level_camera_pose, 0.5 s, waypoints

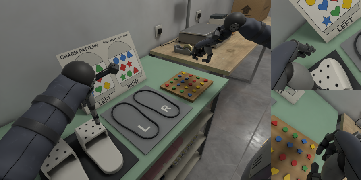R 299 355 701, 0 100 0, -66 0 75, 10, tips 17 29 105, 18 64 105, 6 43 73, -10 40 65, -21 39 59. L -199 351 378, 0 100 0, 65 0 -76, 96, tips 15 12 123, 21 -106 124, 4 -106 125, -13 -107 122, -28 -104 102. Camera 491, -6 58 81, 100 10 0
R575589425500600500434500575010t500500500i500500500m500500500r500500500l500500500 L450588344500600500565500424096t500500500i500500500m500500500r500500500l500500500

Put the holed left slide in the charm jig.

R575589425500600500434500575016t500496501i499505502r500500501l500500501 L447591341500600500565500424096
